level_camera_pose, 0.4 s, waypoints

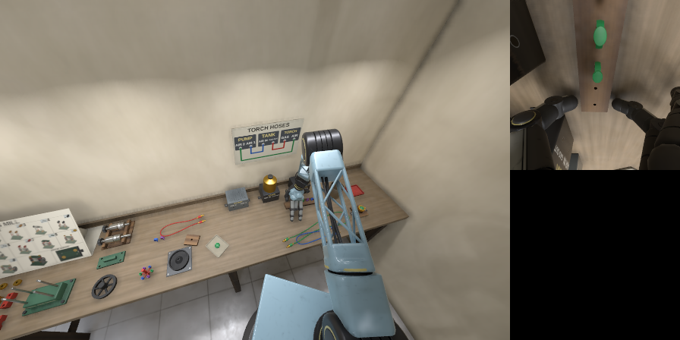R 236 1010 670, -22 97 -6, 19 -2 -98, 57, tips 0 -41 166, 30 124 157, 0 39 167, -30 125 157. Base. Head 15 45. Camera 1828, 0 71 71, 100 0 0
R559753418478597494519498402057t500500500i500500500m500500500r500500500 B500500500 E500500

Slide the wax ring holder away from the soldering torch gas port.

R559753418481598493519497402057
